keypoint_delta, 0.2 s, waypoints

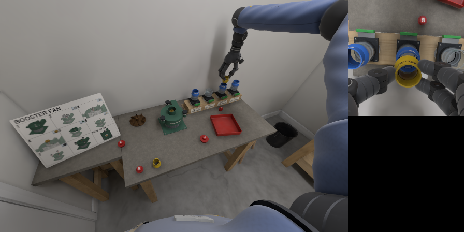R 384 495 864, 0 100 0, -94 0 -35, 28, tips 0 -25 175, 15 26 177, -15 25 178. Base. Camera 1536, 0 73 69, 100 0 0

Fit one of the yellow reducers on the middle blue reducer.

R497508501486500496514500507t500517494i500486496m500485495 B500500500
